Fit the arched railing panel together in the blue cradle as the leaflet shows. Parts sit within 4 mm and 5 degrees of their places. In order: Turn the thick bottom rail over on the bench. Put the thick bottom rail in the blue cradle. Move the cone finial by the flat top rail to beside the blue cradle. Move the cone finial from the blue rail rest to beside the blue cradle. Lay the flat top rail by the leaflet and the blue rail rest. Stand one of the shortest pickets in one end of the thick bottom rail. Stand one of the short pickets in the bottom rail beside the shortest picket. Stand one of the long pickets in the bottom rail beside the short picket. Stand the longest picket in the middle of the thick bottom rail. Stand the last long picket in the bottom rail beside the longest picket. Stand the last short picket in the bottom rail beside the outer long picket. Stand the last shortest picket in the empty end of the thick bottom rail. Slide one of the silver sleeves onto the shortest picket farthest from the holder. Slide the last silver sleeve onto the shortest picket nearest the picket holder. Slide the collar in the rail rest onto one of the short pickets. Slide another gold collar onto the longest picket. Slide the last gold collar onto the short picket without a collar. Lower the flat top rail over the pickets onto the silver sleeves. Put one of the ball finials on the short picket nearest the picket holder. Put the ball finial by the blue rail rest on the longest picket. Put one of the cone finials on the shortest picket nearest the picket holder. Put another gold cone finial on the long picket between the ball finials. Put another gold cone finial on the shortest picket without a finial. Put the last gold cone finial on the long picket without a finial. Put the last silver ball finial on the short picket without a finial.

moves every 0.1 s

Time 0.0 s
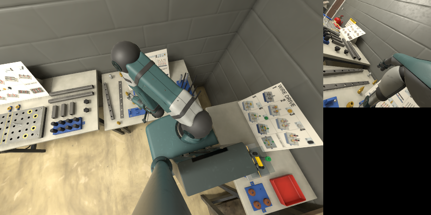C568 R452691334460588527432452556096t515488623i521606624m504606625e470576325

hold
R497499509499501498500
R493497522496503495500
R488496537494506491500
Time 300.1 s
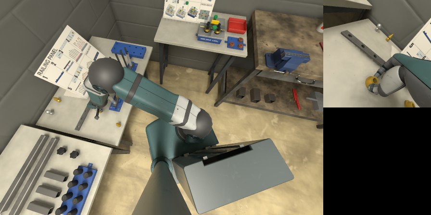C568 R388696322500600500405500532009t515531625i515566625m507543574e462569302

R502463506500501500500t501509497m500500497
R505453512500503500500i501491498m500500497
R509449520499505500500m500500497
R513450527499507499500m500500497
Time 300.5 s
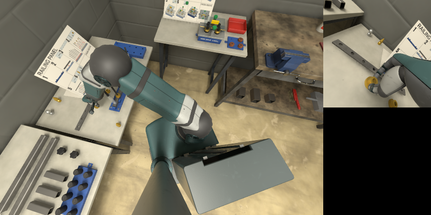C568 R390678327499600500406500535007t516531624i516564625m507543570e470557301

R515453533499508499500m500500497
R517456536499508500500
R519457538500508500500m500500497
R520456538500508500500
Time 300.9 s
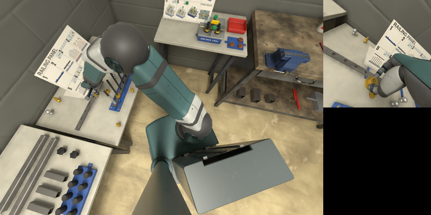C568 R396660340499600499411500546007t516531624i516564625m507543567e482547303

R519455538500508500500m500500497
R518455537500508500500
R517454537500508500500
R516454536500508500500m500501499
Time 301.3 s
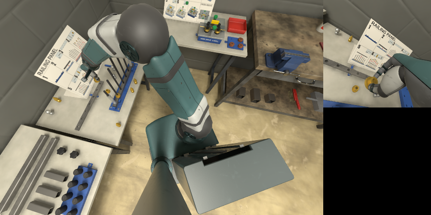C568 R402644353499600499416500554007t516531624i516564625m507543564e492540304

R518455537500508500500
R521458538500508500500
R528463539500508499500
R533470538501507499500
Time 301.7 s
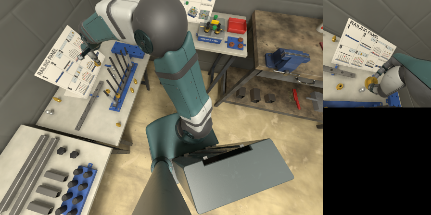C568 R412624370499600498424500565008t516531624i516564625m507544563e500536304

R532479532501506499500
R527486525501505499500
R516493514
R507498506
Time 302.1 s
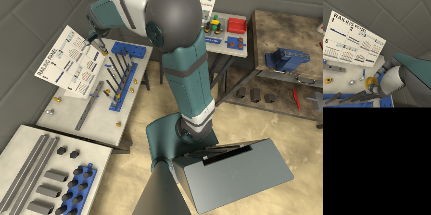C568 R422618380500600500429500570008t516531624i516564625m507544563e505534305

hold
hold
hold
hold
R507506495502499501500
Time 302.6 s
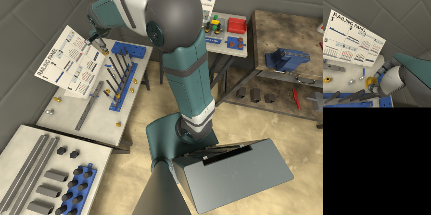C568 R422618380500600500429500570008t516531624i516564625m507544563e505534305

R513513491504499502500
R512516491
R505514496
R500513500
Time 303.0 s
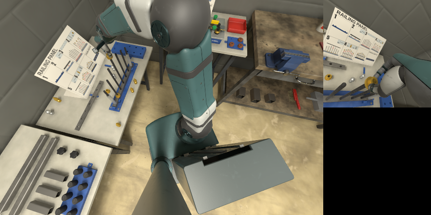C568 R426624378498600503428496569008t516531624i516564625m507544563e507533304

R500510501499502501500
R501506500497507504500
R502503500495511506500
R502503501493514508500
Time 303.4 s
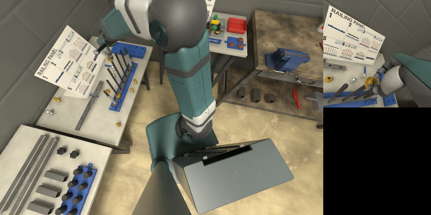C568 R426627378494600501432496573008t516531624i516564625m507544563e506533304

R502503501493515509500
R503503501493515510500
R503503501493515510500
R503504501494515511500
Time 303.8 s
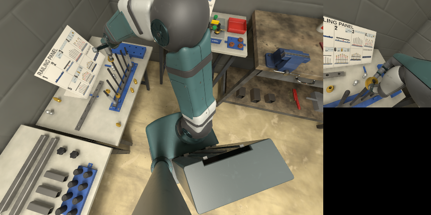C568 R426628378481598493450496586008t516531624i516564625m507544563e507533304

R503505501494515511500
R503505500495514512500
R503505500495514512500
R503505500496514513500
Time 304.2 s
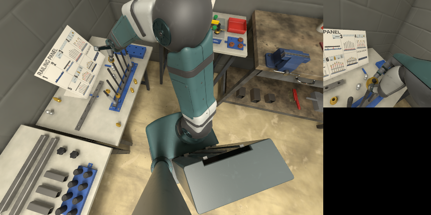C568 R426630378464593491469497595008t516531624i516564625m507544563e508533304

R503506500496513514500
R504506499497512515500
R504506499497512515500
R503507499498511515500
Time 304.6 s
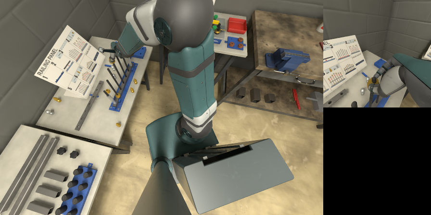C568 R427632378442581495490498599008t516531624i515564625m507544563e508533304

R502508499499510516500
R502508499499509516500
R503507498499508517500
R503507499500507516500
